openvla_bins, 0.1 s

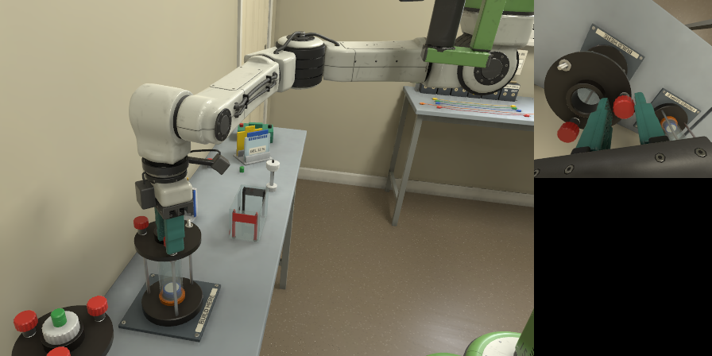R -164 103 683, -6 88 46, 53 42 -74, 32. Base. Camera 619, 5 -88 -46

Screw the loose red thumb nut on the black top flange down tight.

128 128 128 130 91 108 86 128 128 128
